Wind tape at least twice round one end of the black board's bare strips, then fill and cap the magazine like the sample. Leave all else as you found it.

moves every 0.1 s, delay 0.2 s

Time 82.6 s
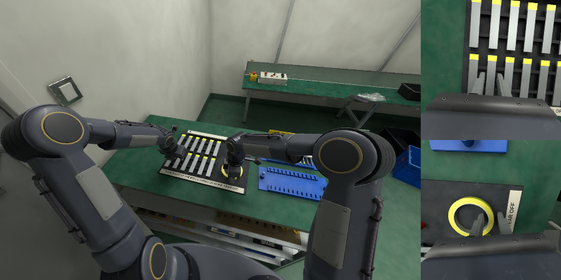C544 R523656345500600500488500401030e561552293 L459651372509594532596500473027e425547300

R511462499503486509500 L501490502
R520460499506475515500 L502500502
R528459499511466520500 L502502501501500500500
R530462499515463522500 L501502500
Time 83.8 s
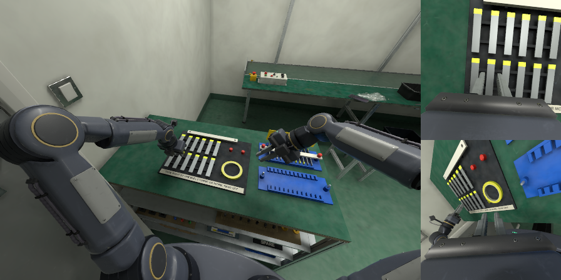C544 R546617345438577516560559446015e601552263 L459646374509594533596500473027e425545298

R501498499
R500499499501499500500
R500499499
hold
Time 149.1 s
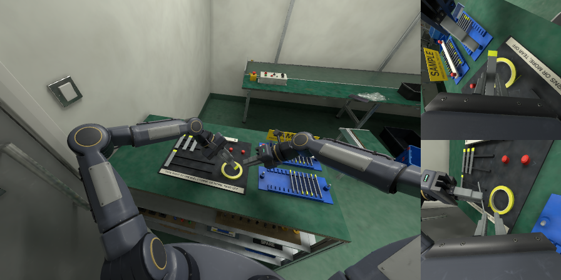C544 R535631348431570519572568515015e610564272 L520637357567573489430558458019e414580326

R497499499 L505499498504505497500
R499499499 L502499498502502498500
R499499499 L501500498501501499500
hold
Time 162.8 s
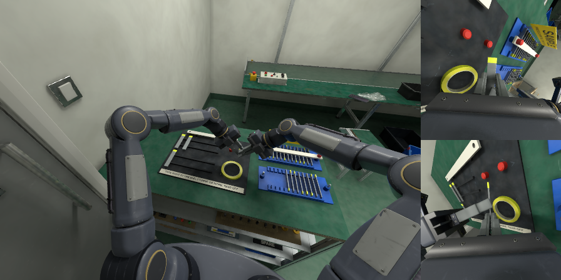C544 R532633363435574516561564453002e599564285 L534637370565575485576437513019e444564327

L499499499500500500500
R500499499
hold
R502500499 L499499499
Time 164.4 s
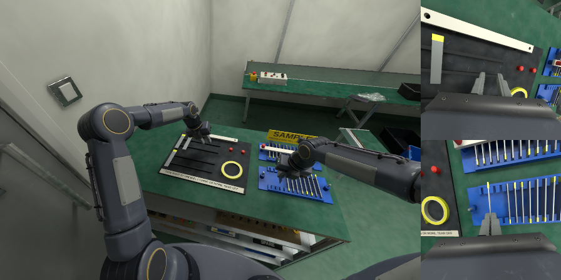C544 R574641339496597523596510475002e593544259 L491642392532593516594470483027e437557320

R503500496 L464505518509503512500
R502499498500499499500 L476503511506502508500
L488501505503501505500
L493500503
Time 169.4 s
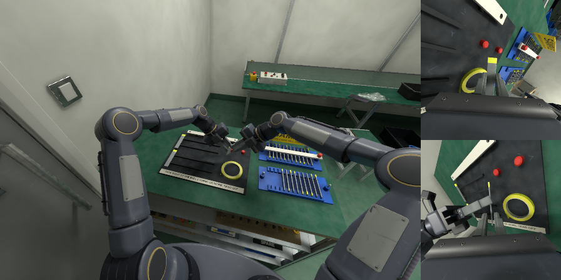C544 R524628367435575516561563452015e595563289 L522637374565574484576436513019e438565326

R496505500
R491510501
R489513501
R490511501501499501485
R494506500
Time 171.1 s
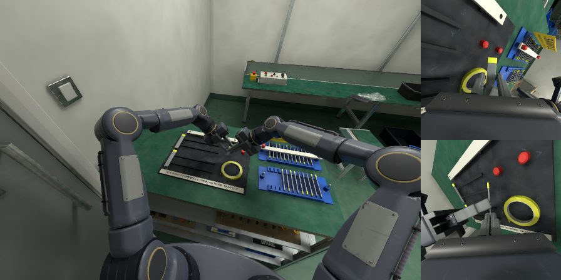C544 R520634367435575516562563453002e593566292 L521637374565575484576437513027e438565326

R548509471507496480500 L447505498515503511500
R554506466507494475500 L438510497518504514500
R557506466506494474500 L436510497518504515500
R558506466505493473500 L434511497517504516500e484482469
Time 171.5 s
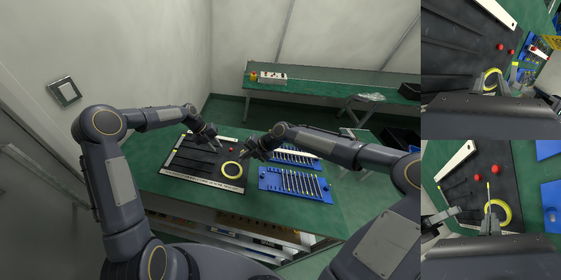C544 R533637361448583519573555458002e596560283 L507637374557582492582443504027e432558319

R558506466504493473500 L435510497516505517500e487484471
R554504468502493474500 L435510497516505518500
R548503471501494477500 L436509498516505518500
R536502478501496483500 L440508497513505517500
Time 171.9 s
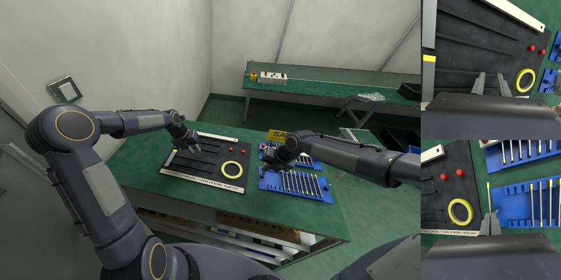C544 R556640347479595523591527470002e593548268 L481641374538592511592463487027e426550306

R523501486500497489500 L447506497511504516500
R513501492500499494500 L461505498508503512500
R507500495500499497500 L474503498506502508500
R503500497 L485501499503501505500
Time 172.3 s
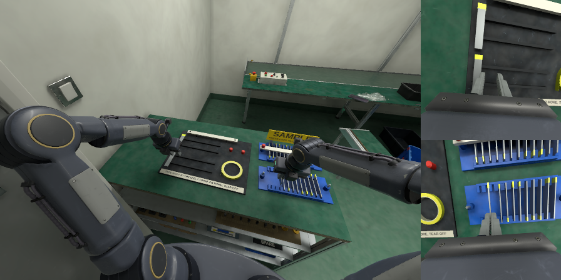C544 R573641338503597523597502477002e590543260 L454645373515595529597493475027e424545296

R502499498500500499500 L492500499
L496500499501500501500
L498500499501500501500
hold
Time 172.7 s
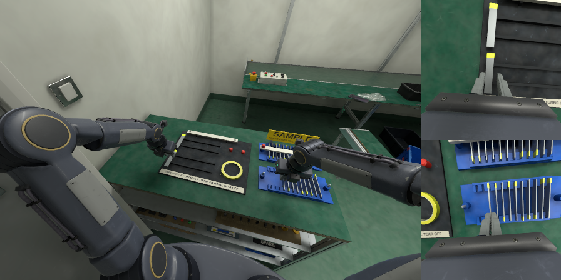C544 R574641337505597524597500477002e590543259 L448646373510594532596499473027e424544294

hold
L500499499
hold
R500500499
R500505500
R500510500
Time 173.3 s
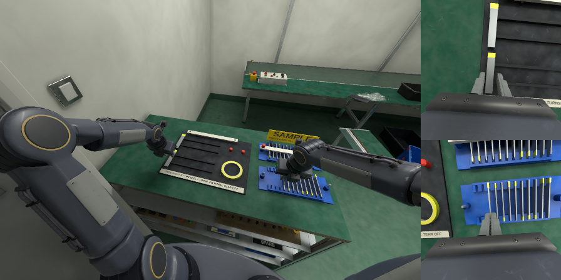C544 R574641337505597524597500477002e590543259 L448646373509594533596500473027e424544293

R501514501
R501515501499499500500
R500514502
R501512502499500500500
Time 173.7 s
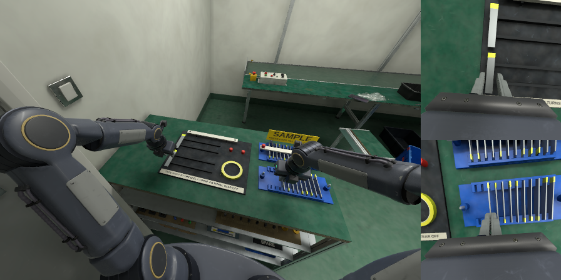C544 R574645338505597523597500477002e590544262 L448646373509594533596500473027e424544293

R501509502
R501505502 L500501499
R500505501503500499500 L499507499
R500505499506500499500 L499515500
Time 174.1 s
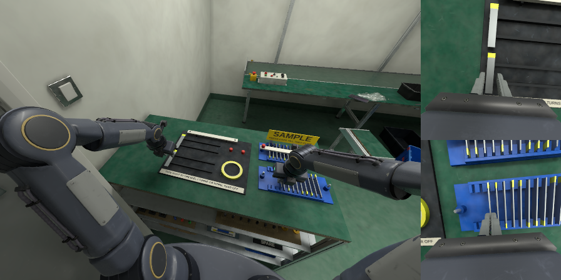C544 R575650338505597522597500477002e591546266 L448646373509594533596500473027e424544293

R500505499508500498500 L499518500
R500504498507500499510 L500516500500500500473
R499503498504500499507 L500509499
hold
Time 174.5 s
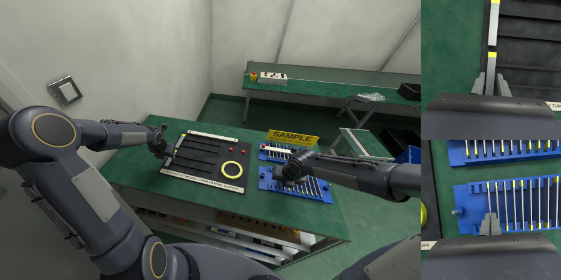C544 R575653339507596528597500477002e590545266 L448651373509594533596500473027e424545297

hold
hold
hold
R501498499 L500497499
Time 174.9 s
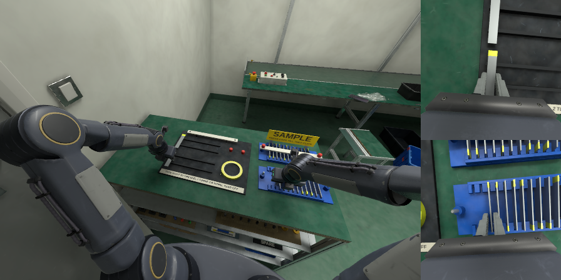C544 R574654339508594532597500477008e589545266 L448654373509594533596500473019e424546298

R501492499 L500487499
R500485499 L501476499500501500500
R497477500500499501500 L507466497500509500500
R492473501500498503507 L515463496499519501500
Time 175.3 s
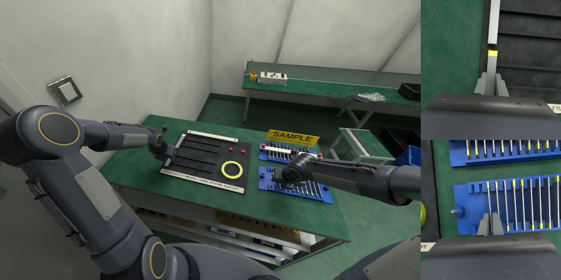C544 R575653339508595532597500477008e589544265 L448652373509594533596500473019e424545297

R480476504500496508500 L526473494500532501500
R467482508499493513500e509505499 L534488493500543500500
R458487510499491516500e513509507 L539497492502549499500
R455490511499490517500 L539499492505550498500
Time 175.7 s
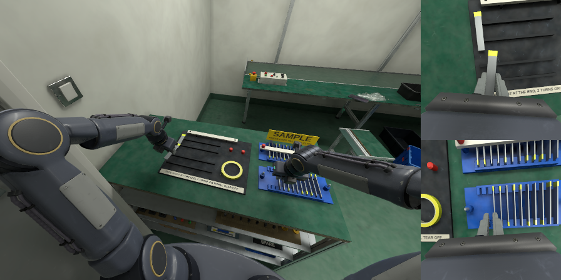C544 R571643340502595532598505480008e589543260 L454639372516594529587501450019e423543291

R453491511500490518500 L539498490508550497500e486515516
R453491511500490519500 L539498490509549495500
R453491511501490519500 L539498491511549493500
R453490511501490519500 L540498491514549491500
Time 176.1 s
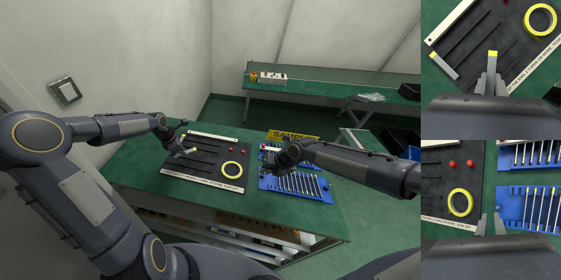C544 R553639344476593529596527493015e594547264 L470638369534592517534504406019e419548296

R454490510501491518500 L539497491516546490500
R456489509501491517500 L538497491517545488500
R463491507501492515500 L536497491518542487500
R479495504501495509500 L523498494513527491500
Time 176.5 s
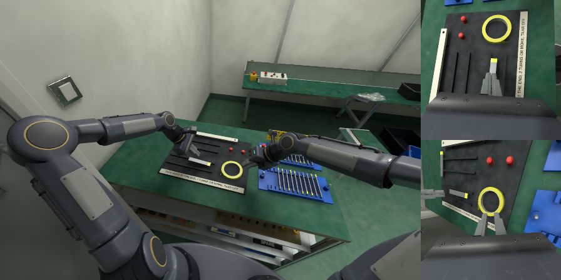C544 R533635349449582524585552506015e600555273 L486637365552586503469523408000e413557305

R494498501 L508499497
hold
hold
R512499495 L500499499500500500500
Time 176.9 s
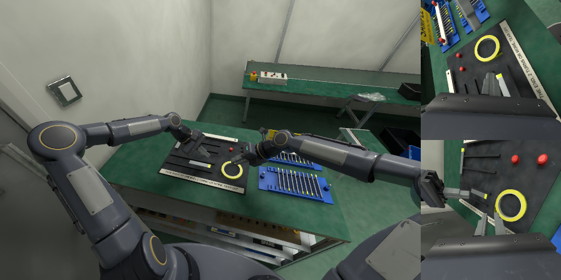C544 R523633351436574520577563512015e602561278 L496637363561579495440542432000e409565311

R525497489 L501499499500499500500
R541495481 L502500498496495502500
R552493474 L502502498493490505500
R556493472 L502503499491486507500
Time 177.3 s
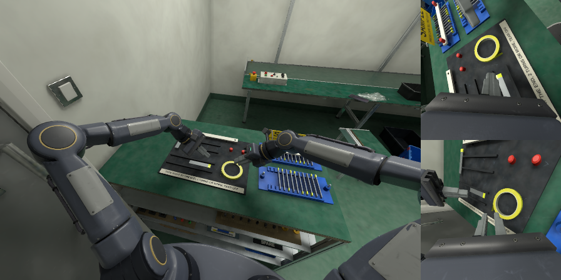C544 R528632350436574521577563513015e605560275 L496637363561579495440542432000e409565311

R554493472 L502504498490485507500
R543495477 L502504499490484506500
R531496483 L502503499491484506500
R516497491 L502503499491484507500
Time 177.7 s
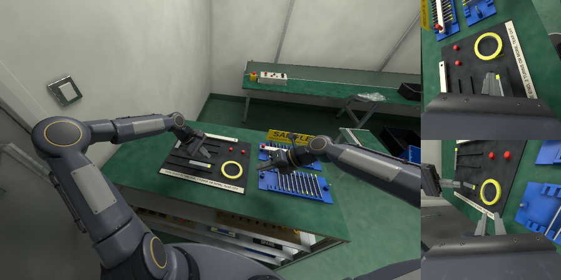C544 R549629340436574521577563513015e610558258 L496638363556583495451529418000e414561312

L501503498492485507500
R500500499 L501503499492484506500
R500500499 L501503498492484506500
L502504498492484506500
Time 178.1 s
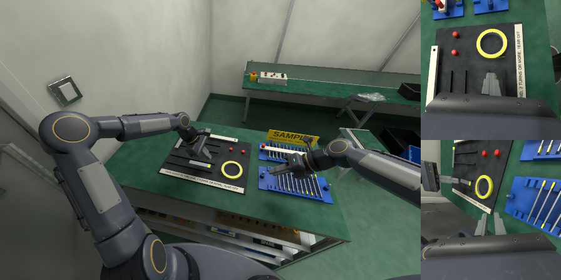C544 R558628335436574521577563513015e611556252 L497640363549587496469513406000e420558312

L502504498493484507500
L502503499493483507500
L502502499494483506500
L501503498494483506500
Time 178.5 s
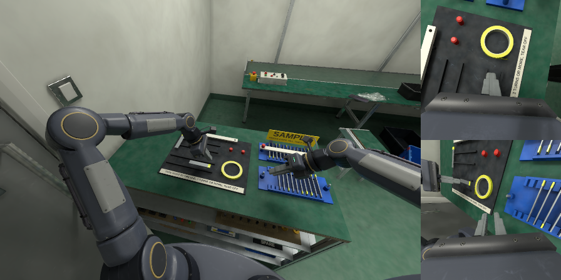C544 R558628335436574521577563513015e611556252 L498642362542591497491500400000e425555312

L501503498494483506500
L502503498494483506500
L502503499495483506500
L501503498495483506500
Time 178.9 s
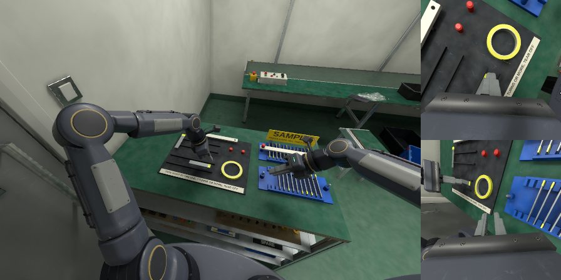C544 R558628335436574521577563513015e611556252 L499643362534594497515492402000e431553313

L501503498496482506500
L502503498496482506500
L502503499496482506500
L501503499496482506500
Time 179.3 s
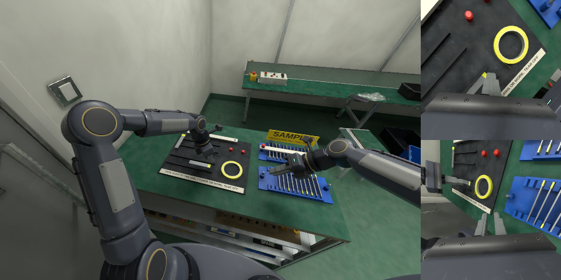C544 R558628335436574521577563513015e611556252 L500645362527596498540487409000e436551313

L501503498497482506500
L501503498498483506500
L501503499498483506500
L501503499498482505500
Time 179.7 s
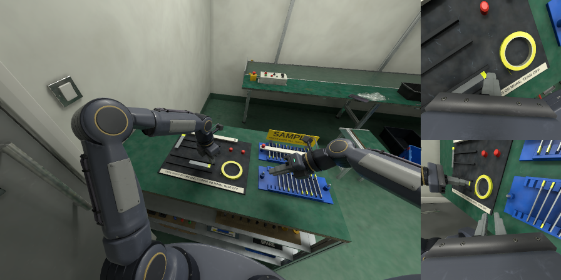C544 R558628335436574521577563513015e611556252 L500646362518598499563487424000e442550313

L502503499498482505500
L502503498499482506500
L502502498499482506500
L501502498500482506500
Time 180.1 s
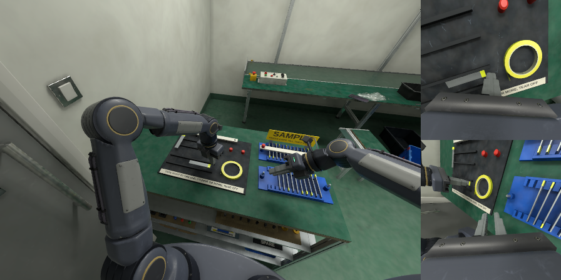C544 R558628335436574521577563513015e611556252 L501648361511599499582491443000e448549313

L501504499500483505500
L501511499500486504500
L499516499500491502500
L490516501500496501500
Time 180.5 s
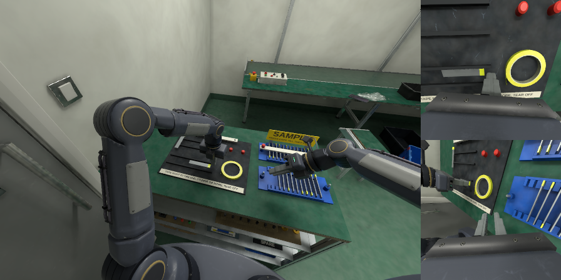C544 R558628335436574521577563513015e611556252 L502649361502600500594498465000e454549313

L481511504
L471505507
L465502509
L461502509
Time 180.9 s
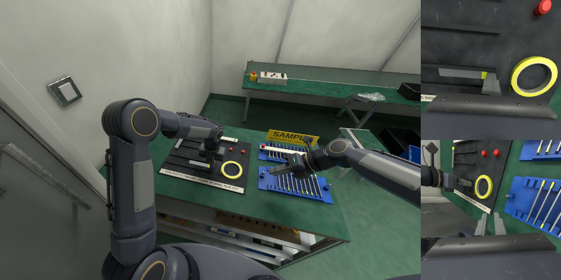C544 R558629335436574521577563513015e611556252 L499655362500600500596500473000e455550315

L460502510
L460502509
L459502510
L460502510
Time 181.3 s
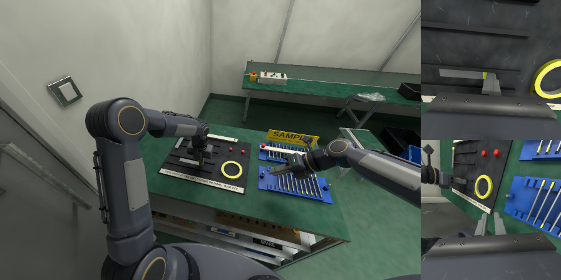C544 R558629335436574521577563513015e611556252 L485655366501600500596500473000e448550314

L461502509
L463502508
L469501507
L481497504
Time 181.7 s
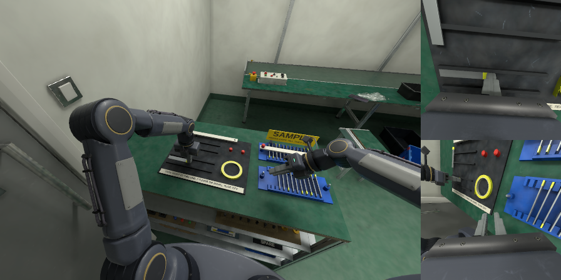C544 R558629335436574521577563513015e611556252 L470655370501600500596499473000e441550313

L493492501
L500487499
L501487499500498500527
L497491499500491500500
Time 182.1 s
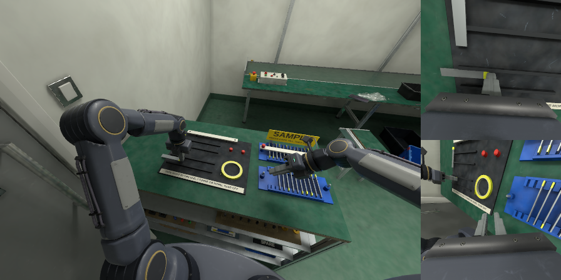C544 R558628335436574521577563513015e611556251 L462654372500600500596500473000e438550312

L493495501500481500500
L489497502500470500500e500499499
L485496504500460500500e500499499
L483496504500454500500
